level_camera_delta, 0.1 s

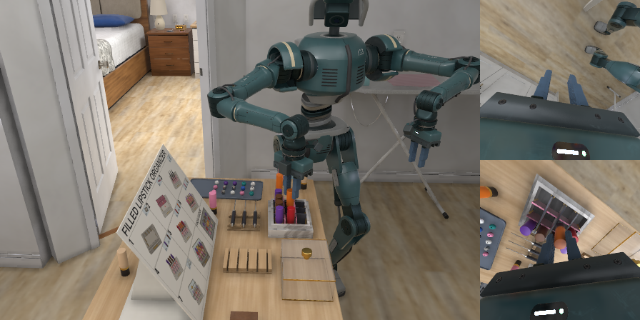R 145 620 1031, 0 100 0, 66 0 -75, 22. L 584 607 1207, 0 100 1, -36 -1 93, 33. Base. Camera 736, -1 44 90, 100 1 0

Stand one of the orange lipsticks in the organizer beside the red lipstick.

R500531500500500500491 L500500500 B500500500
